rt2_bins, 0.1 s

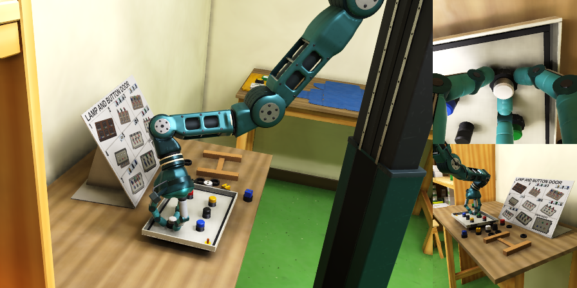R 495 55 44, 0 0 -100, 39 -92 0, 26, tips 0 -22 152, 17 10 152, -19 11 152. Base. Camera 643 970 696, -24 -88 -42, -97 22 9

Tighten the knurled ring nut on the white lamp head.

0 128 128 128 128 128 84 236 128 128 128 128 128 128 128 128 128 128 128 128
